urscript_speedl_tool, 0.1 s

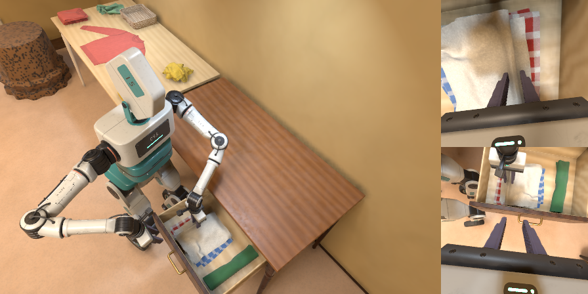R -236 1236 513, 29 93 23, 60 1 -80, 40. L -81 1487 693, 0 100 0, -60 0 80, 28. Base. Camera 2118, 3 77 64, 100 -3 0

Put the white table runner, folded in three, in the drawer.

speedl(in_tool([0.000, 0.000, 0.000, 0.00, 0.00, 0.00]), a=5) # right
rq_move(175) # right
speedl(in_tool([-0.001, -0.007, -0.001, 0.00, 0.00, 0.00]), a=5) # left
rq_move(205) # left
set_base([0.000, 0.000, 0.00])
